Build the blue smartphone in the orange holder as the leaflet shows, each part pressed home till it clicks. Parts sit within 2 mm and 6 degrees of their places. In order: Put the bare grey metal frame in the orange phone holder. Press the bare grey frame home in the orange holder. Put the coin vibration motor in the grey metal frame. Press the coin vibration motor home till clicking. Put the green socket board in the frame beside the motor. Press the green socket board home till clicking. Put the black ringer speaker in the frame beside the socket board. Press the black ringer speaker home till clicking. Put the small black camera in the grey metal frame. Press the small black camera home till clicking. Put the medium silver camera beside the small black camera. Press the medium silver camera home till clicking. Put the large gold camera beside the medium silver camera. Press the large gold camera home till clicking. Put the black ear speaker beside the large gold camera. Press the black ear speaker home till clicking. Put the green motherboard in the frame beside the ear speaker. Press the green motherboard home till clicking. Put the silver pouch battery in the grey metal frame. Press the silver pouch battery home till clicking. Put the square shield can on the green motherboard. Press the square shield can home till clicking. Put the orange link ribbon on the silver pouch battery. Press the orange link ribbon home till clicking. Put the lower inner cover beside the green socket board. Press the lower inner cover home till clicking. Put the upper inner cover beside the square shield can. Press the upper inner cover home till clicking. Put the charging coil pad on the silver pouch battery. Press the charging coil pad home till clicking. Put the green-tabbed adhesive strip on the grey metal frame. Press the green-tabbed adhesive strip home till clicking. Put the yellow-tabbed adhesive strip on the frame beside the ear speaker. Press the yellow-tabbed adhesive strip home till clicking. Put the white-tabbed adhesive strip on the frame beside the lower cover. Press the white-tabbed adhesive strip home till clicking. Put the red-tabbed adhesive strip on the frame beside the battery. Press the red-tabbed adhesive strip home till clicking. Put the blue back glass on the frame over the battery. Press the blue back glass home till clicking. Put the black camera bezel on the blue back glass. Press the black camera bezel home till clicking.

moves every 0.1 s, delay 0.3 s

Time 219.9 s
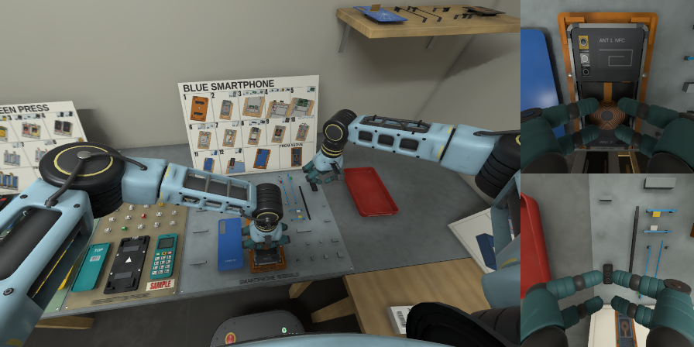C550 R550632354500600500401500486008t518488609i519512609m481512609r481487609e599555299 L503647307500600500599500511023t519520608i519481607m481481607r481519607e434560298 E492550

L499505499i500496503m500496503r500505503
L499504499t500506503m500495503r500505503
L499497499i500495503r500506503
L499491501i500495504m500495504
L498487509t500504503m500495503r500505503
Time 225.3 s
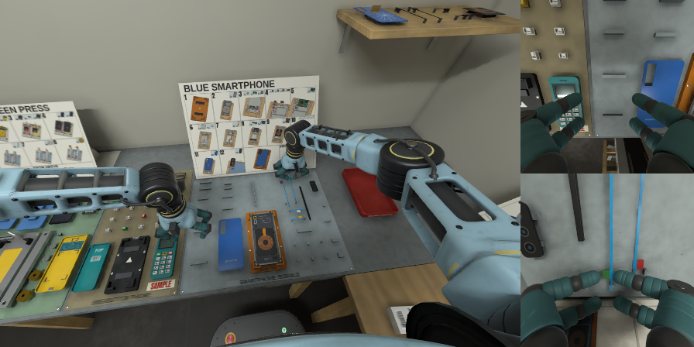C550 R529651374500600505401500489013t518486609i519514609m481514609r481486609e567569311 L450632309500600500599500511060t519538620i519462620m481462620r481538620e388548275 E492550

Rt500500499i500500499m500495500r500505500
Ri500500499m500495500r500505500
Rt500502499i500497499m500499499r500501499
Rt500504498i500495498m500498497r500502497
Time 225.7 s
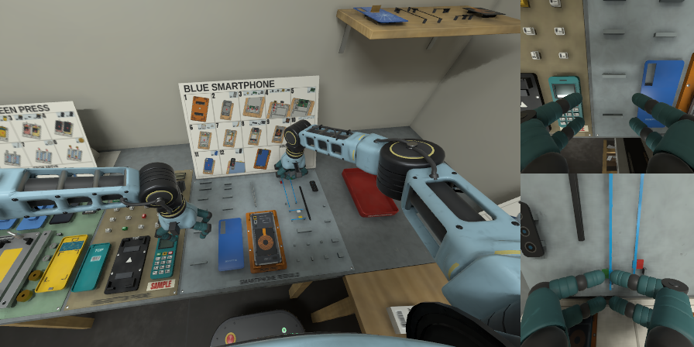C550 R529651375500600505401500489003t518491610i519510610m481508609r481492609e567569311 L450632309500600500599500511060t519538620i519462620m481462620r481538620e388548275 E492550

hold
hold
R500497499
R500493498
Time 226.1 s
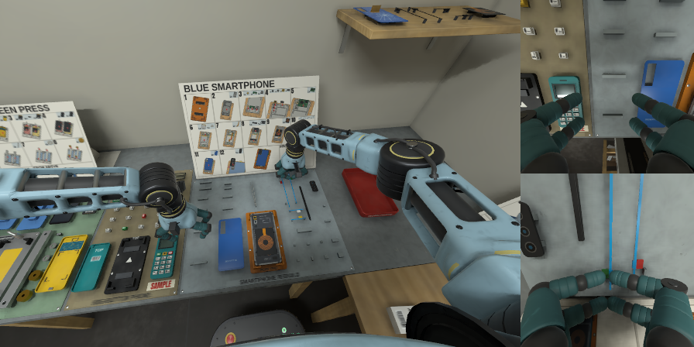C550 R529651375500600505401500489003t518491609i519510609m481507609r481493608e567569311 L450632309500600500599500511060t519538620i519462620m481462620r481538620e388548275 E492550

R499485496e507490500
R497480490e512485500
R491479473500500501500e523483498
R485483455e528484496
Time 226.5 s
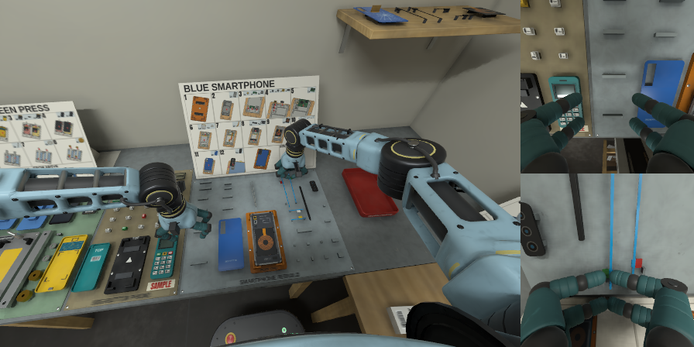C550 R529649374500600505401500489003t518491609i519510610m481507608r481494608e569568311 L450632309500600500599500511060t519538620i519462620m481462620r481538620e388548275 E492550

R480489441e528487494
R477492435e521489495
R475495433
R476496433
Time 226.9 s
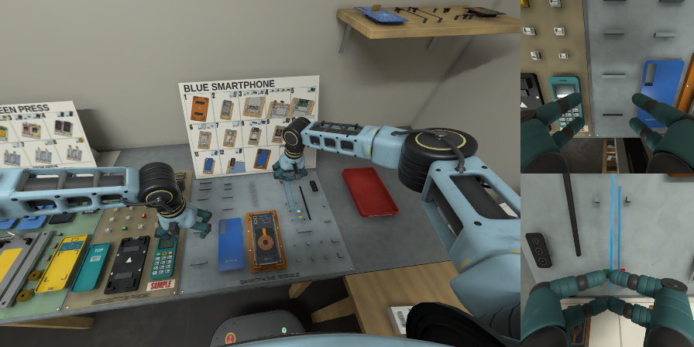C550 R525643365499600506401500489003t518491609i519510610m481507608r481494608e575563310 L450632309500600500599500511060t519538620i519462620m481462620r481538620e388548275 E492550

R478497438 L500499499
R481498446
R485501458t500502499i500495496
R489503470
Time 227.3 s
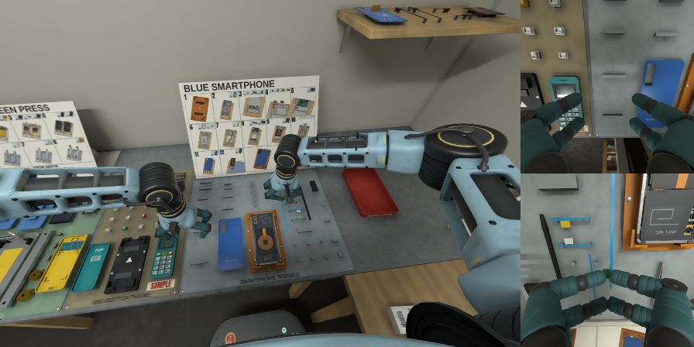C550 R516641340499600506401500489003t518491609i519510610m481507608r481494608e582559308 L450632309500600500599500511060t519538620i519462620m481462620r481538620e388548275 E492550

R494506482
R497507491
Re497501501
hold
